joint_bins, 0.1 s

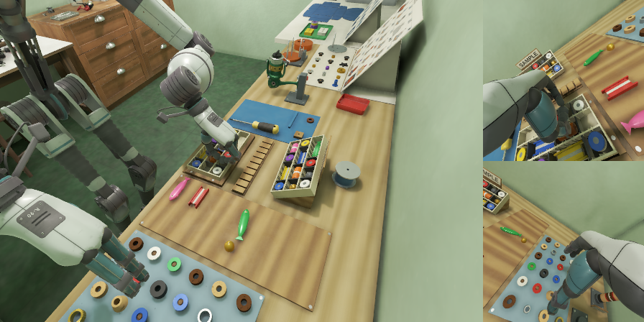R joints 26 34 3 129 30 -93 19, 583 -332 171, 0 0 -100, 100 0 0, 119, tips 21 -14 152, 30 130 154, 6 130 155. L joints 44 36 -54 123 5 -85 61, 573 71 32, 5 1 -100, -100 -1 -5, 9, tips 24 -36 134, 26 -75 136, 9 -55 79. Torso joints 494. Base. Camera 876 -366 582, -33 60 -73, 89 45 -3

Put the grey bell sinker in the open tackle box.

128 128 128 128 128 128 128 255 128 128 128 128 128 128 128 128 128 128 128 128 128 128 128 128 0 128 128 128 128 128 128 128 128 128 128 128 128 128
